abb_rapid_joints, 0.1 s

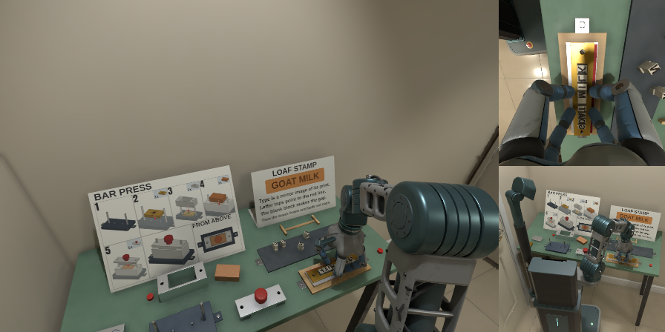R joints 97 -63 10 122 0 48 17, 298 -346 819, 0 0 -100, 62 -79 0, 41, tips 0 -30 156, 31 0 156, 0 30 157, -30 0 156. Torso joints 482. Base. Camera 19 120 1476, 74 -41 -53, -48 -88 0
MoveAbsJ [97.4,-62.6,9.8,122.2,0.1,48.0,17.0], vmax, fine, tool0;
g_MoveTo 41.0;
Set_thumb [0.0,-29.7,156.0];
Set_index [30.7,0.0,156.1];
Set_middle [0.0,30.3,156.5];
Set_ring [-29.9,0.0,156.3];
Set_torso [481.9];
Set_base [0.0,0.0,0.0];

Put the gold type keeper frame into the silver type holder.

MoveAbsJ [97.4,-62.6,9.9,122.3,0.1,47.8,17.0], vmax, fine, tool0;
g_MoveTo 26.3;
Set_thumb [0.0,-28.2,155.5];
Set_index [25.7,0.0,154.6];
Set_middle [0.0,25.3,154.5];
Set_ring [-24.9,0.0,154.3];
